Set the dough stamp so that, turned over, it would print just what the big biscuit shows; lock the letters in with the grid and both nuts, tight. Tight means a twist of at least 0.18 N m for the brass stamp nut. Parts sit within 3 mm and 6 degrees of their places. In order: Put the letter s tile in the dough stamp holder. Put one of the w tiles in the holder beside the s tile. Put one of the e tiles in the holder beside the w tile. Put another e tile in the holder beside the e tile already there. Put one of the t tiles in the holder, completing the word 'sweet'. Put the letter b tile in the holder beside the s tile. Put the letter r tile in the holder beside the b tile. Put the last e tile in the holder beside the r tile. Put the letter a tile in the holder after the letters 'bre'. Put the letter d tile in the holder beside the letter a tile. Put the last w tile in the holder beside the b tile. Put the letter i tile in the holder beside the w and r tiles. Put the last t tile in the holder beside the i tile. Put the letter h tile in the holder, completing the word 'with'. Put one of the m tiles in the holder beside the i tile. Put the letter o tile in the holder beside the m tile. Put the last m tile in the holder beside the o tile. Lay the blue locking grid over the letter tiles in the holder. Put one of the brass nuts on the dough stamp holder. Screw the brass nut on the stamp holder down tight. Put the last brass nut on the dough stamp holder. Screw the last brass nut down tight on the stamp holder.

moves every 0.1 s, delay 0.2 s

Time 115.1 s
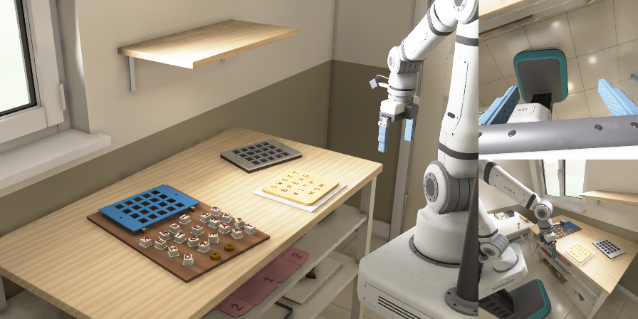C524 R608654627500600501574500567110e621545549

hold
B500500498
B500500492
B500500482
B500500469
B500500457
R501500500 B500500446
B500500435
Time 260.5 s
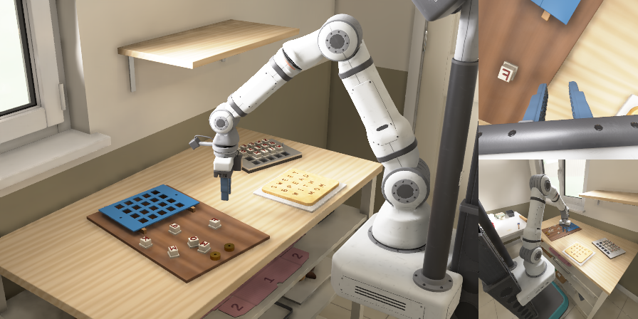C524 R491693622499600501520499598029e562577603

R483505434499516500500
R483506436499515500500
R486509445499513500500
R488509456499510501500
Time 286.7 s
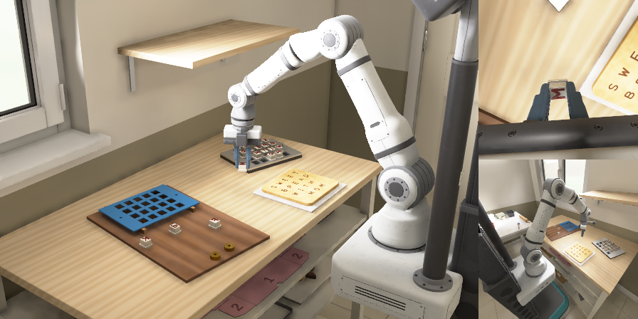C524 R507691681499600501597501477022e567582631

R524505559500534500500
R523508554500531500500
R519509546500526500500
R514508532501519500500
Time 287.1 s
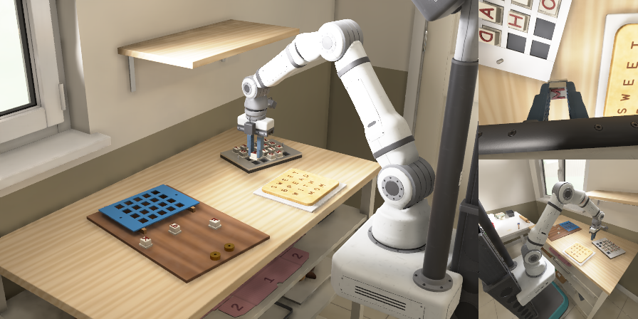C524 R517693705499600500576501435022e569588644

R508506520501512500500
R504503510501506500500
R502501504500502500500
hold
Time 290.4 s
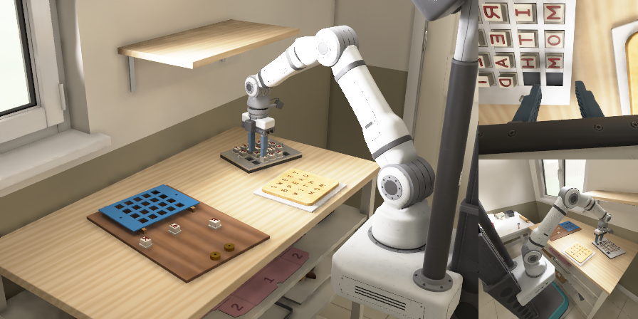C524 R514694708499600501570501429050e566590645

R457496452500478500500
R457498452500478500500
R457499452499478501500
R457500452499478501500
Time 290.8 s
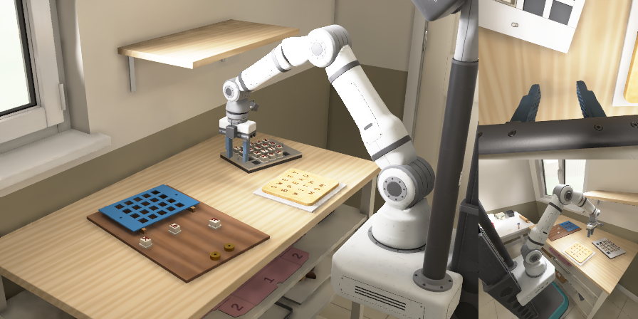C524 R496692689499600501588501453050e559589636

R457500452500478500500
R456500452500478500500
R457499452500478500500
R457499452499478500500
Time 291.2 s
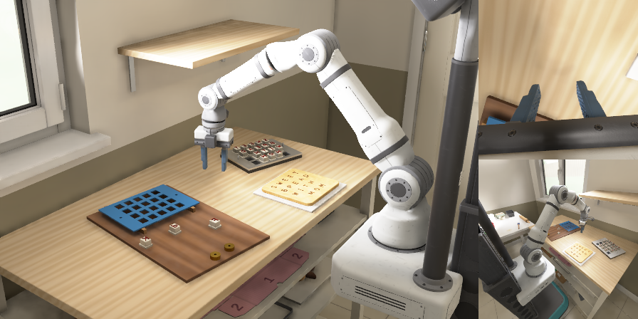C524 R478692669499600501598501482050e550591627

R457499452500478500500
R457500452500478501500
R457500452500478501500
R457500452499478500500
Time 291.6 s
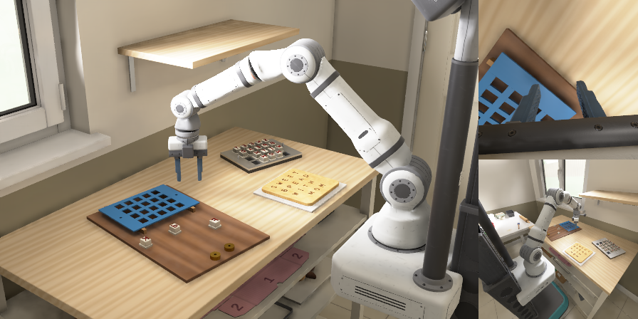C524 R460692649499600501599501514050e540596619

R456501452500478500500
R456502452500478500500
R457504452500478500500
R458506454499478500500
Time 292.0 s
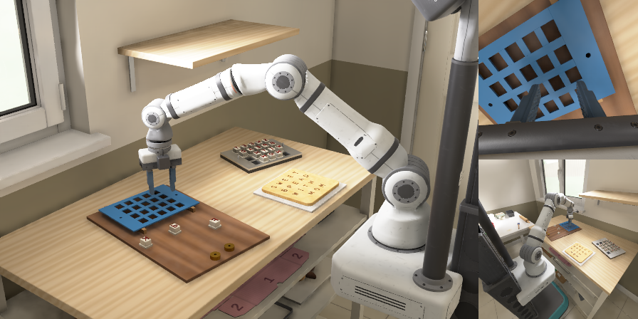C524 R442692630499600500590501544050e529606611

R464509460500481500500
R471510468500485501500
R481508479500491501500
R489505488499495500500
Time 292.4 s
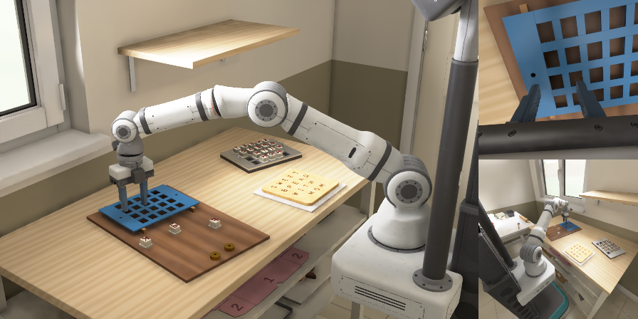C524 R427696613499600500575500566050e519621603

hold
R499500498500499500500
R500499500
hold
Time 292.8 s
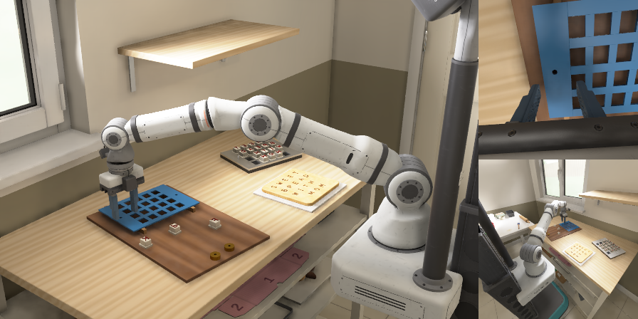C524 R424697610500600500571500570050e516626602

hold
R500503500
R500507500500500501500
R500510499
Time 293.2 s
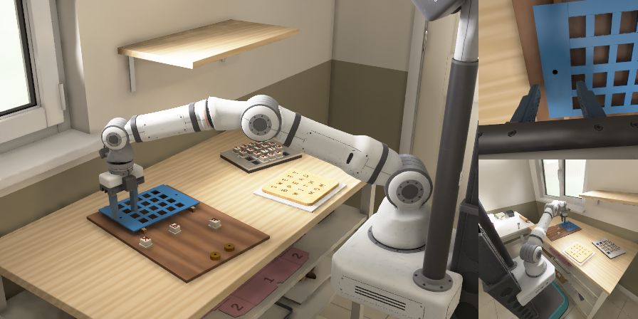C524 R424697610499600500571500570050e516626602

R500510500
R500508500
R500507500
hold
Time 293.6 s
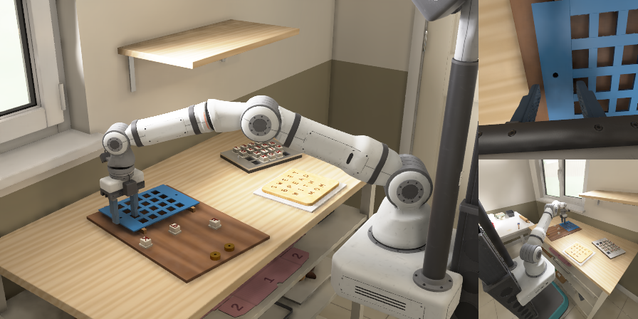C524 R424701610499600500571501570050e516626602

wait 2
R500500500500500500460
R500500500500500500460
R500500500500500500460
hold
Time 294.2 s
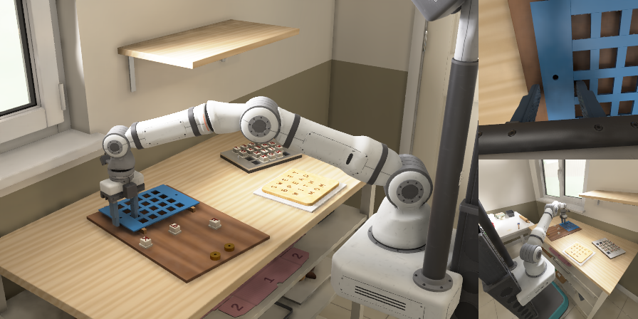C524 R424702610499600500571501570050e516627602

R500499500500500500460
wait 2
R501497500
R501494500
R500489500
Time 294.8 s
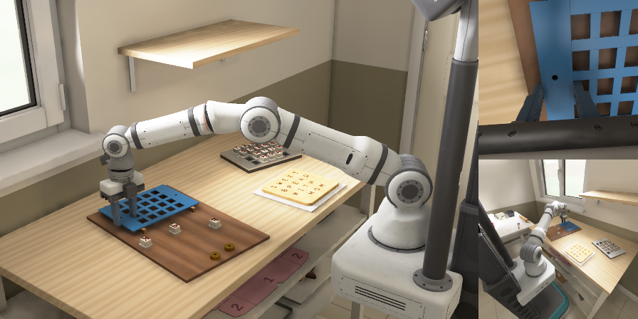C524 R424702610499600500571501570041e516626602

R501487501
R505486507
R511488515
R519488525501501499500
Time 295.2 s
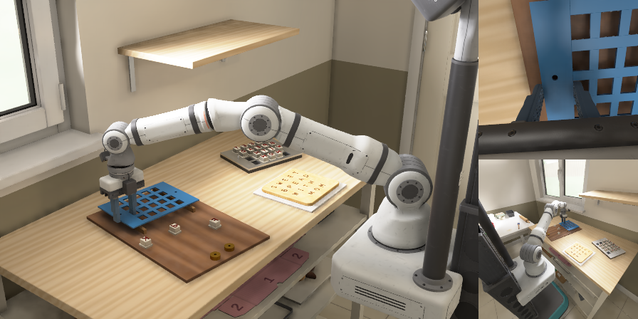C524 R424699610499600500571501570041e517624602

R525489532501502499500
R529490538
R532492541500502500500
R533495543
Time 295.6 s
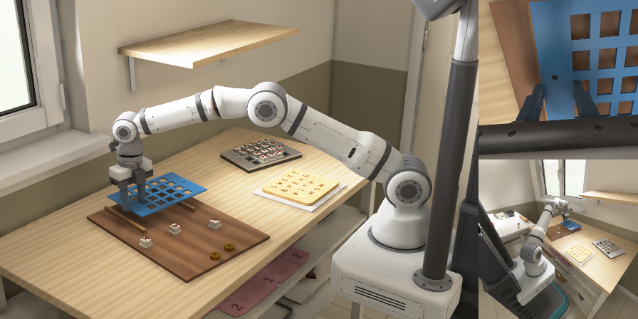C524 R432694621499600500572501569041e524613608

R533496544501502499500
R532498544501502499500
R532499543501502499500
R533499543500502499500
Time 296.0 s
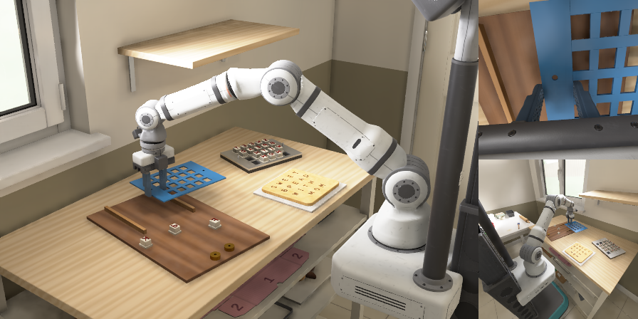C524 R446693638499600500574501567041e532604616

R533499543500502499500
R533499544501502500500
R533499544501502500500
R532498543501502499500
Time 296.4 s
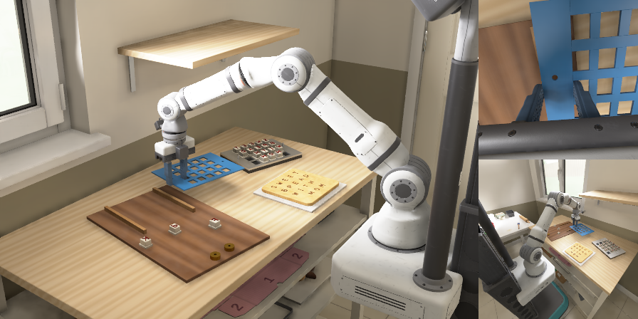C524 R459693656499600500576501565041e540598624

R532499543501502499500
R532499543501502499500
R533499543500502500500
R533500543500502500500
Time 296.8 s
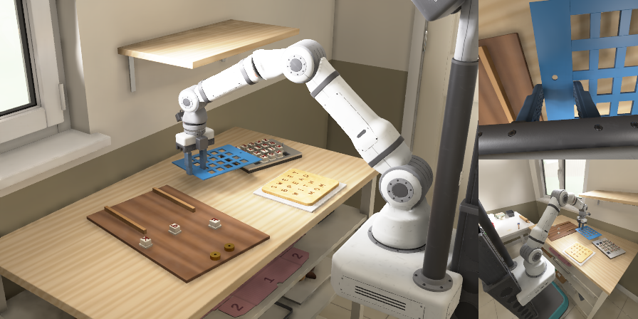C524 R472693674499600501578501563041e547596631

R532500543501502499500
R532500543501502499500
R532502543501502499500
R533504544500502500500
